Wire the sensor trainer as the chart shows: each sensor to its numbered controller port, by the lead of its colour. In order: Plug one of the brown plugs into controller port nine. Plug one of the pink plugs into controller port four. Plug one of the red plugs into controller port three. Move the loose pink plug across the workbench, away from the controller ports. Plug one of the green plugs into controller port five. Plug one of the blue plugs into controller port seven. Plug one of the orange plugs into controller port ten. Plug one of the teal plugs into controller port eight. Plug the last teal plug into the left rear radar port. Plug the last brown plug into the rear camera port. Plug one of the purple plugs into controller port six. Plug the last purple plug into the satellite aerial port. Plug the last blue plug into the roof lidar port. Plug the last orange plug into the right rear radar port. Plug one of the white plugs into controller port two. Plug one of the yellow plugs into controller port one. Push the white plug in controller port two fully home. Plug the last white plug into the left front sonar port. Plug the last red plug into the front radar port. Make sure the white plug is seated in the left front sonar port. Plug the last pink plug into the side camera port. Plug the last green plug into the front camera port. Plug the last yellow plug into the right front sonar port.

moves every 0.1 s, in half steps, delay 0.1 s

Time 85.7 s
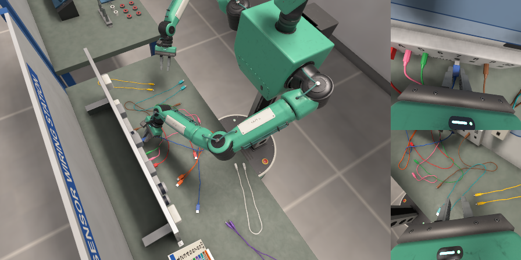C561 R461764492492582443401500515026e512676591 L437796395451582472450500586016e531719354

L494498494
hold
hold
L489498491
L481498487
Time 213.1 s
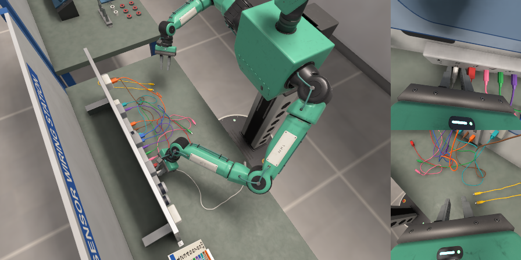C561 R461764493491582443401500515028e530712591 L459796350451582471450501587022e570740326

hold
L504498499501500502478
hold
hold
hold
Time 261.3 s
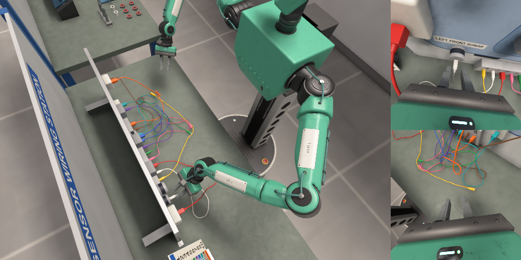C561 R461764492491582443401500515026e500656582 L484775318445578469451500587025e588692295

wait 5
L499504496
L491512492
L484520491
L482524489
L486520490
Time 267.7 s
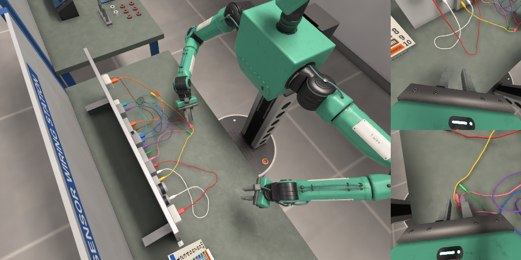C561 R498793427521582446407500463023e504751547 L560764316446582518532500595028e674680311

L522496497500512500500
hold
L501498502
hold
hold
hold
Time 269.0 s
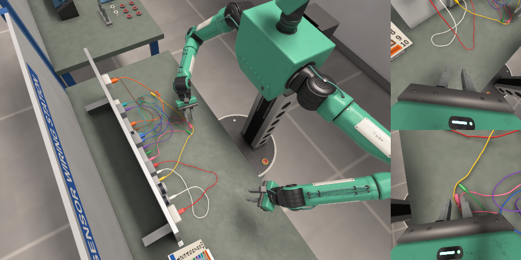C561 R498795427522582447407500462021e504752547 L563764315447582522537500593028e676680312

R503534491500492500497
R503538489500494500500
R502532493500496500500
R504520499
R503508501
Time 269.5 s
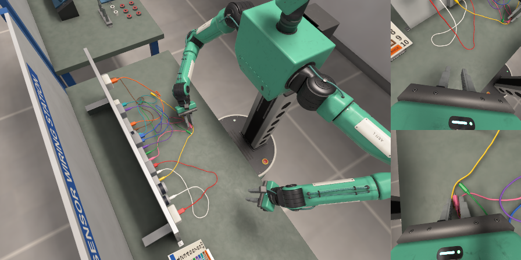C561 R499803424525582448409500458018e505754543 L563764315447582522537500593028e676680312

hold
hold
R501498502500500500482
hold
hold
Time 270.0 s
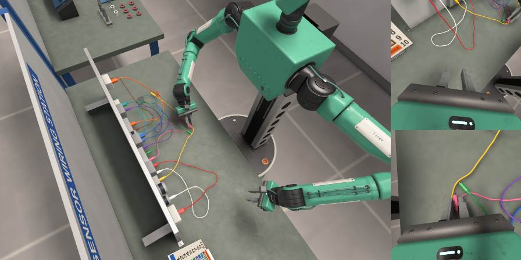C561 R499804424525582448409500458011e505754543 L563764315447582522537500593028e676680312

hold
hold
hold
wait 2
R499492503
R497480505
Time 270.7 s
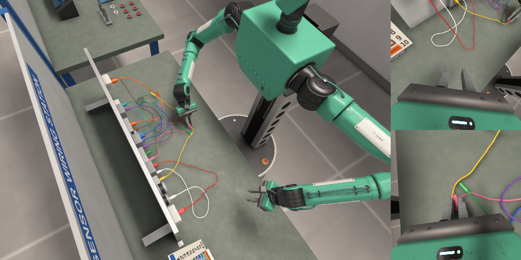C561 R498802424525582448409500458011e505754543 L563764315447582522537500593028e676680312

R496460508500502500500e496494508
R497442509500504500500
R494422506500510500500
R492402501500514500500
R494388494498520501500
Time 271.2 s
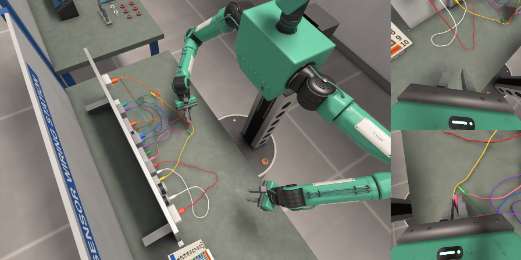C561 R497782425519582446406500466011e501751545 L563764315447582522537500593028e676680312

R491382486497528499500
R487386475499538498500
R483390461500546500500e479524425
R477396444498556501500e478534391
R471400434498564501500e473530363
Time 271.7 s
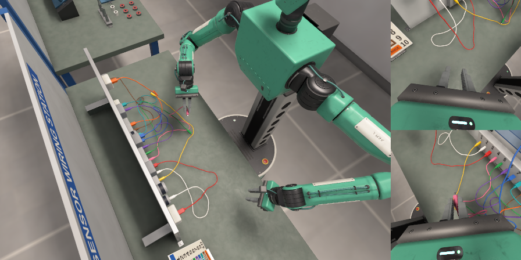C561 R493755416498581442400500503011e495754529 L563764315447582521537500593028e676680312

R470404430498566501500e472520341
R468406429498568501500
R463418426498568501500
R457430422498564501500
R447448417499558503500
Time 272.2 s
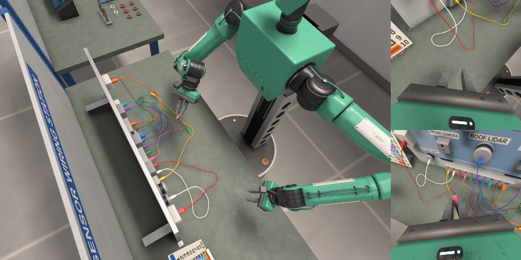C561 R482731395463580453421500562011e488753485 L563764315447582522537500593028e676680312

R438466415499552503500
R434484423499542503500
R433496432499532503500
R435504446499520503500
R442508460499508503500
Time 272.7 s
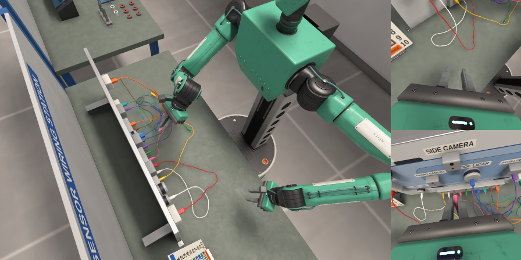C561 R463727373447579470450500586011e487743462 L563764315447582522537500593028e676680312

R451510474498502501500
R462508481
R475504489
R488502496
hold
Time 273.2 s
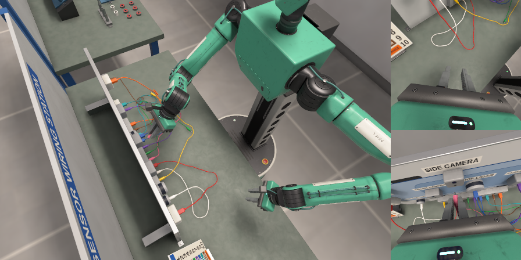C561 R455729369447579469450500587011e486741460 L563764315447582522537500593028e676680312

R499500503
hold
hold
hold
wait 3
R492496501
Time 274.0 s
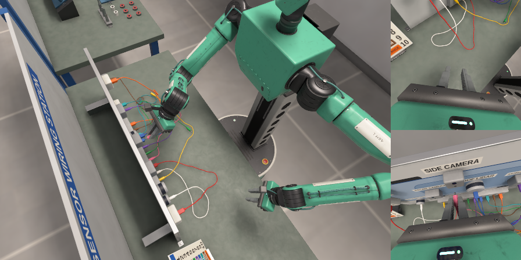C561 R455729369447579469450500587011e486741460 L563764315447582522537500593028e676680312

R485496499e489488499
R482498496
R482498496
R485496494
R490496495
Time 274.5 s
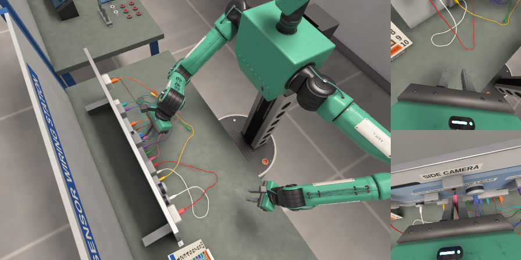C561 R451729367447579470450500587011e484739460 L563764315447582522537500593028e676680312

R492496496
hold
hold
R490498495
R482498491
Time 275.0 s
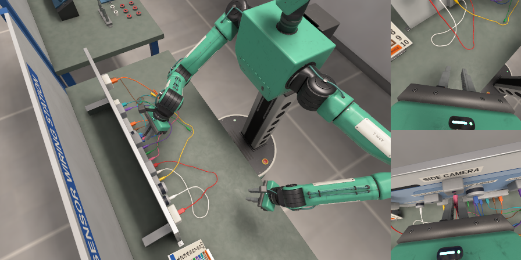C561 R450728367448580470450500587011e484738459 L563764315447582521537500593028e676680312

R480498490
R482498489
R482498491
hold
hold
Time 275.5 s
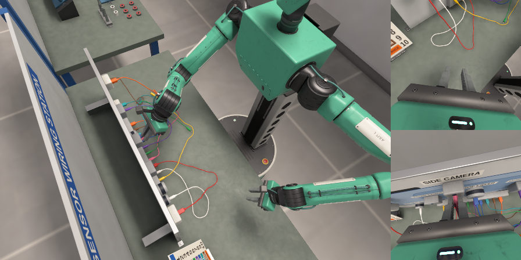C561 R449728366449581471450500587011e483737458 L563764315447582521537500593028e676680312

hold
R495498497
R501498502
R503498503
hold
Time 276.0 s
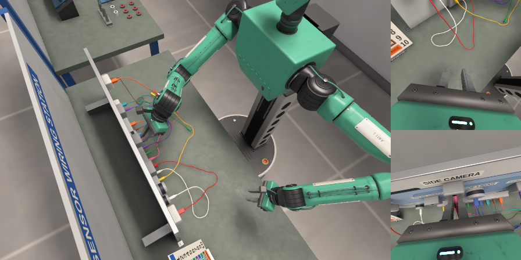C561 R448728366447580470450500587011e483738459 L562764315447582522537500593028e676680312

hold
R501498502
R500498500500500500513
hold
hold
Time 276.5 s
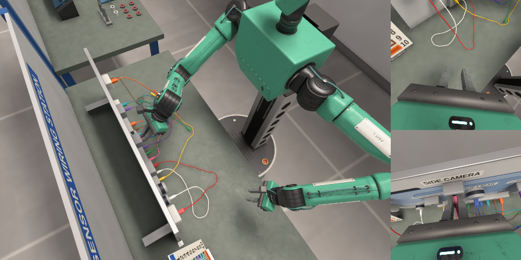C561 R448728366447579470450500587024e483738459 L563764315447582521537500593028e676680312

hold
hold
R504492507
R514484510
R532472521
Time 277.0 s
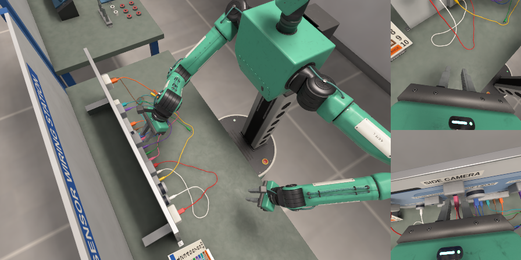C561 R451726367447579470450500587024e483738459 L563764315447582522537500593028e676680312

R551466532500498500500
R572470544500494500500
R587478553499490503503
R599492557499484503500e497518535
R606506559498480501500e467496558
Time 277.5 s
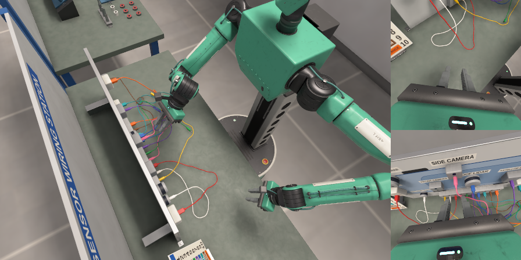C561 R470721378448578464443500582027e485742463 L563764315447582522537500593028e676680312

R605518562500476500500e464492563
R602526565501474502504e484508558
R594538566499470503500e501528567
R582552568498468501500e510540587
R562570572496464501500e513542622
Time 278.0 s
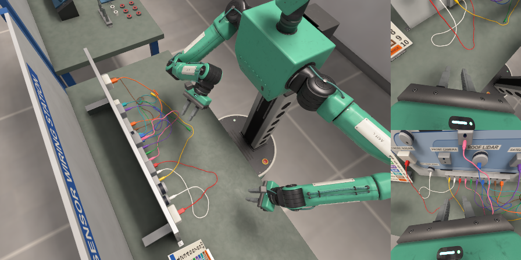C561 R496730394457576451424499565031e481746483 L563764315447582522537500593028e676680312

R546582575496462501500e516534655
R536590576496460501500e520518679
R532594578494460502500e527494694
R530598578494460502500
R530596577494458502500
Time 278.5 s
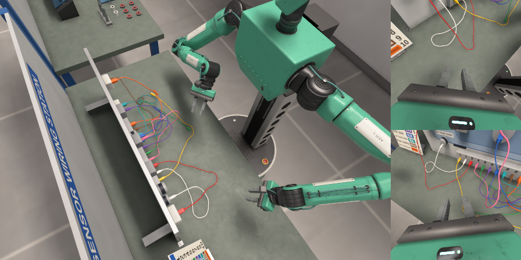C561 R507757417480573434404500529031e488748531 L563764315447582521537500593028e676680312

R526594571494460500500
R518590561494462500500
R502584544496466499500
R482578523498472501500
R464570499498476501500
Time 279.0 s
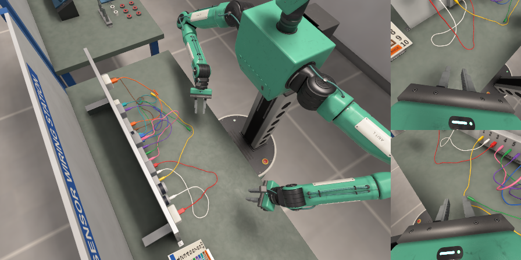C561 R509779428500570429400500500031e491732557 L563764315447582521537500593028e676680312

R453560484498480501500
R451550480500484500500
R458542482500486500500
R471530489500490500500
R483518493
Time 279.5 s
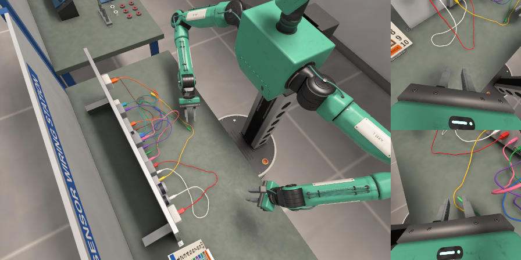C561 R497792423510570429401500485031e483729551 L563764315447582522537500593028e676680312

R493506498500498500500
R498502501
hold
hold
hold
R501510496500492500500
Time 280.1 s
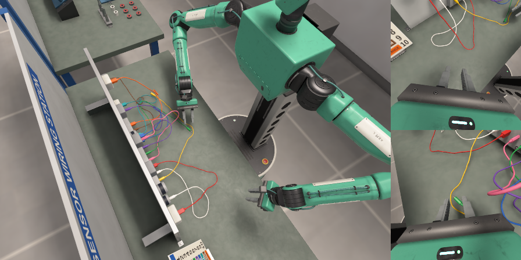C561 R496793423511570429401500485031e482728550 L563764315447582521537500593028e676680312

R501524489500484500497
R499536485500482500500
R500540487500484500500e472494459
R499532492
R501522497
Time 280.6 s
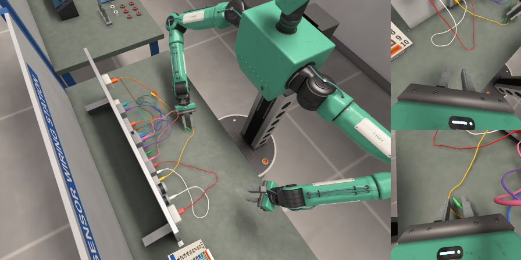C561 R496801419520570431404500472028e476727541 L563764315447582522537500593028e676680312

R504510501
hold
hold
R501500502500498500472
hold
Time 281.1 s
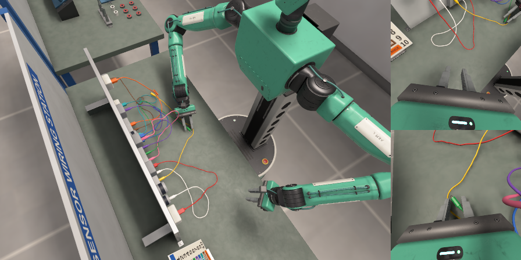C561 R496804419521570431404500471015e476728540 L563764315447582521537500593028e676680312

hold
R501498502
hold
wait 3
R501498502500500500510
R501498502500500500506
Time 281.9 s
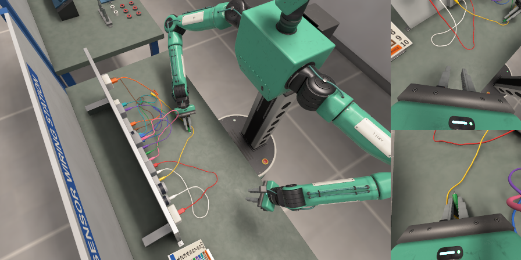C561 R496804419521570431404500471011e476728540 L563764315447582522537500593028e676680312

hold
hold
hold
hold
R504500499500488500500
R506502498500474500500
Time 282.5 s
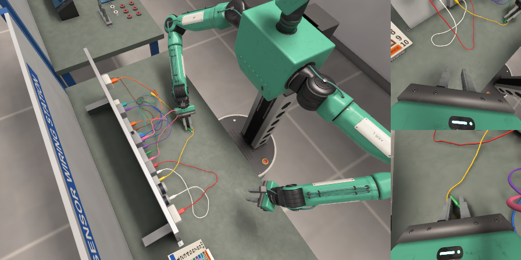C561 R496804419522570432405500470017e474726539 L563764315447582521537500593028e676680312

R501502497501468502500
R504502499501470502500
R504500501500480500500
hold
hold
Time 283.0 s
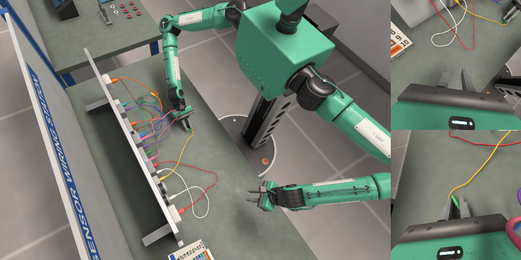C561 R497804418537570439414500449017e470723533 L563764315447582522537500593028e676680312

hold
R500498500500500500482
hold
hold
hold
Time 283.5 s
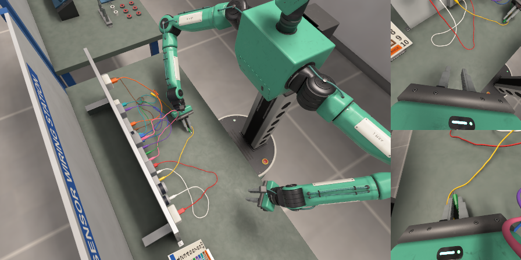C561 R497804418537570439414500449012e470723533 L563764315447582522537500593028e676680312

hold
hold
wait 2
R505492503500502500500
R510484505500504500500
R525476506498510501500
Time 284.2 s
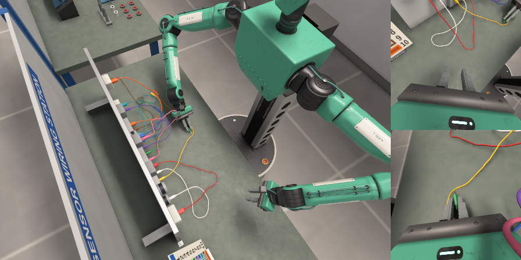C561 R497803418536570438413500450012e470722534 L563764315447582522537500593028e676680312

R544468504498518501500
R556464496499526498500e533534529
R559464487499530498500e557568532
R559464476500536500500
R558456453498546501500
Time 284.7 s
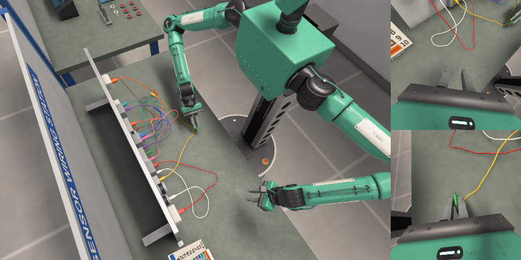C561 R512794415520570432404501472012e480734540 L563764315447582522537500593028e676680312

R552448430498554501500
R543442414500560500500
R528438408500562500500
R511434408498562501500
R495430411499560503500e579568345
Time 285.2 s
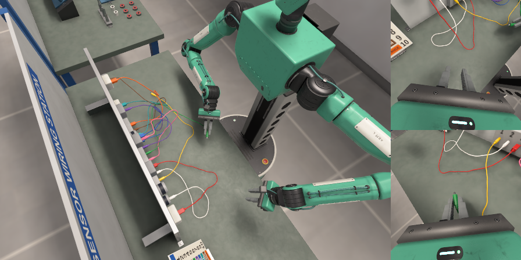C561 R521778393481569430404501526012e506765517 L563764315447582522537500593028e676680312

R478428415501560502500e564542337
R464426417500558500500e552518335
R454428420500556500500e542498341
R446434425501552502500e529482353
R433442432501544502500e511470374
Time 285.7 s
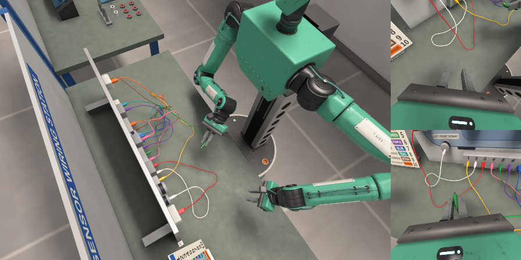C561 R509760371448569450431500573012e519769475 L563764315447582522537500593028e676680312

R421454440500534500500e494462399
R409466448500526500500e481462424
R404478454501520502500e463458445
R410488458501514502500e454458458
R418496462500508500500e462464468
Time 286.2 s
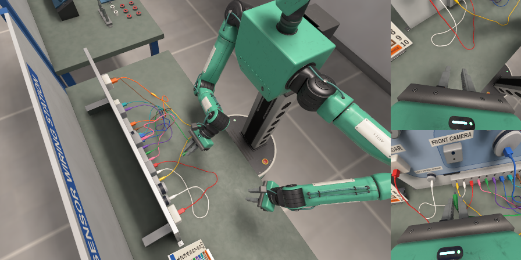C561 R485752357437569465452500588012e513759457 L563764315447582521537500593028e676680312

R431502464e473472475
R446504470
R458504476
R472502484
R484500491498500501500
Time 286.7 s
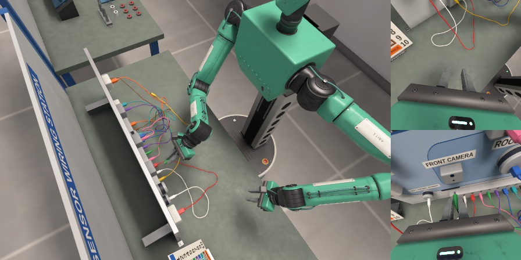C561 R470754349436569466453500588012e508754452 L563764315447582521537500593028e676680312

R492498496
hold
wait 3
R501498502
hold
hold
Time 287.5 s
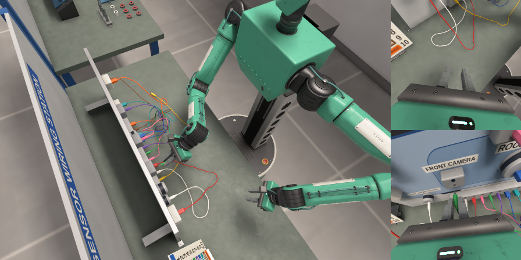C561 R469754348436569466453500588012e508753452 L563764315447582522537500593028e676680312

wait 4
R494498500
R484498497
R481498494
R481498494
R485496494
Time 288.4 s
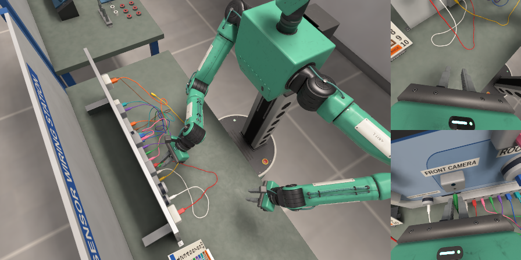C561 R465754347436569466453500588012e506752451 L563764315447582522537500593028e676680312

R488498496
hold
hold
hold
R492498496
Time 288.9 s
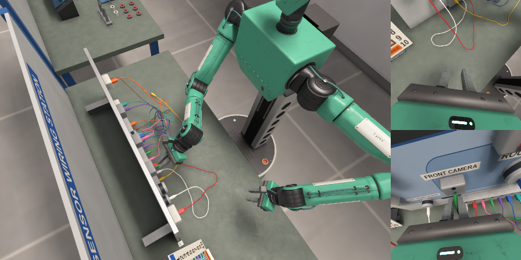C561 R464754346436569466453500588011e506751450 L563764315447582521537500593028e676680312

R485498494
R483498493
R482498491
hold
R488498496
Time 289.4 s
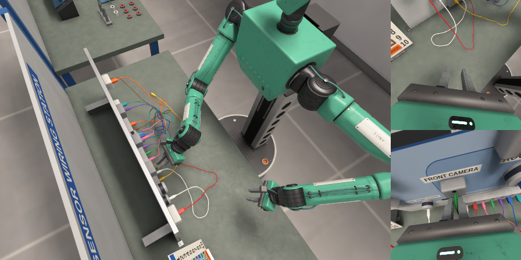C561 R462754345437570467454500589011e505750449 L563764315447582521537500593028e676680312

hold
hold
R487498494
R485498492
hold
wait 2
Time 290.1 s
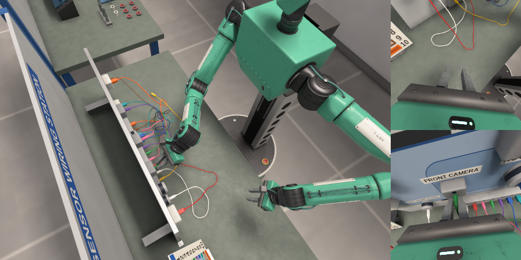C561 R462754345437571467454500589012e505750448 L563764315447582521537500593028e676680312

R495498497
R501498502
R503498503
hold
hold
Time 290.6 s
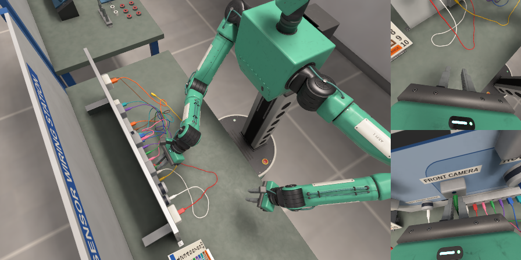C561 R462754345436569466453500589011e505750449 L562764315447582522537500593028e676680312

R501496502
R500496500500500500512
hold
hold
hold
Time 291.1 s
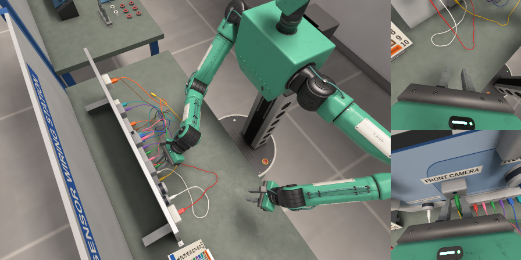C561 R462753344436569466453500588023e505750449 L563764315447582522537500593028e676680312

hold
R506492506
R515486512e496498501
R533476523
R551466533
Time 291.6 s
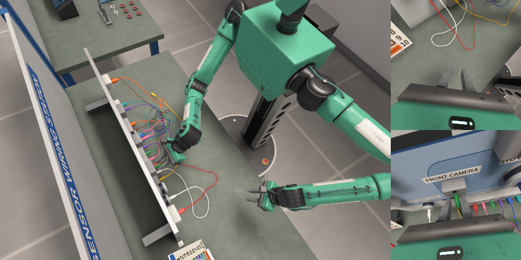C561 R464752346436569466453500588023e505751450 L563764315447582522537500593028e676680312

R572466550500502500500
R585472564500504500503
R589484578502506499500e526532527
R589494584502508499503e526532533
R583502590501508497500e530536540
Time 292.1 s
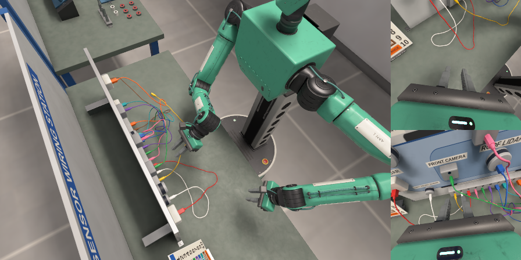C561 R485745362435569468456500590028e512759457 L563764315447582522537500593028e676680312

R572510596501508497500e532536546
R551520601501510497500e544544557
R529526606501510497500e573552568
R506534614503512497500e603556581
R489540618503512497500e621550590
